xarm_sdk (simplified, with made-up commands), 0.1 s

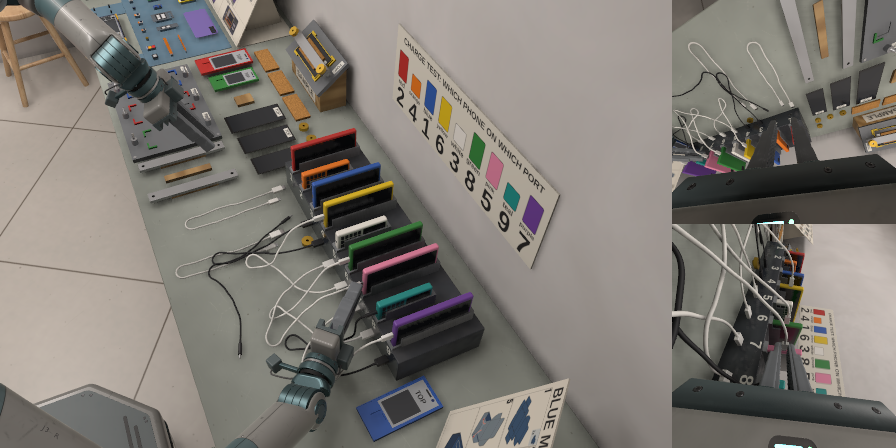R 748 -167 109, 71 70 0, 0 0 100, 11. L 588 267 211, 51 -14 -85, 26 97 0, 26. Base. Camera 435 -801 1122, 26 60 -75, 92 -40 0
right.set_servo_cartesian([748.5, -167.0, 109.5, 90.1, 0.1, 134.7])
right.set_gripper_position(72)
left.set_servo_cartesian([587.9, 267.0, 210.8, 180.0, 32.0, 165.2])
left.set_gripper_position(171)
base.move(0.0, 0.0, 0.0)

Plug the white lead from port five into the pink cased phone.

right.set_servo_cartesian([757.2, -167.4, 110.5, 90.0, 0.0, 134.6])
right.set_gripper_position(0)
left.set_servo_cartesian([588.2, 267.0, 210.6, 180.0, 32.0, 165.2])
base.move(0.0, -0.1, 0.0)
